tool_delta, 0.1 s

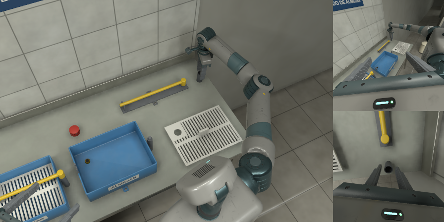R 207 1392 1150, 0 100 0, -18 0 98, 51. L -291 946 324, 41 44 80, 90 -4 -44, 128. Base. Camera 1454, 2 84 55, 100 -2 0

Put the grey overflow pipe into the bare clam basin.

R499500509500500501500 L500500500500500500500 B500500500
